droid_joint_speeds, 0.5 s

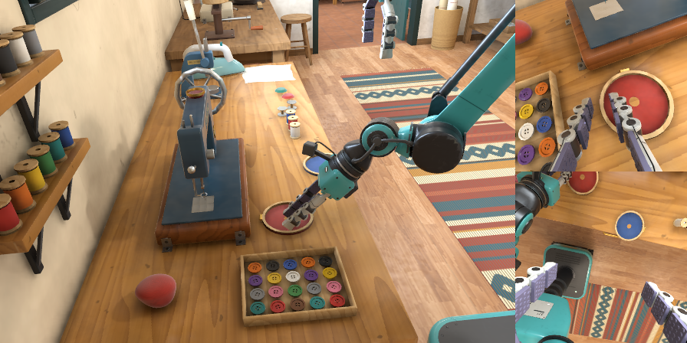R joints 11 6 103 0 90 -11, 488 -258 347, 0 0 -100, 0 -100 0, 116. L joints -26 55 150 -15 50 22, 702 -85 50, 66 -10 -74, -16 -99 -1, 26. Torso joints 160. Camera 784 621 611, -2 -85 -53, -100 6 -7

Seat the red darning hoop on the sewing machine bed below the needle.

[0.00, 0.00, 0.00, 0.00, 0.00, 0.00, 0.00, 0.00, 0.04, 0.02, 0.00, 0.00, 0.00, 0.77, 0.000]
